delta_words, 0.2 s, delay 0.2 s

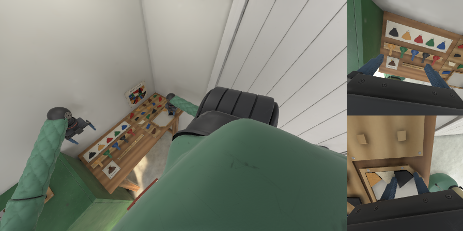R -18 910 719, 0 100 0, 89 0 -46, 44. L -561 668 346, 0 100 0, 57 0 82, 110. Base. Camera 930, 0 80 60, 100 0 0

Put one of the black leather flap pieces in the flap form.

R right 0 open 4 L right 0 B500500500
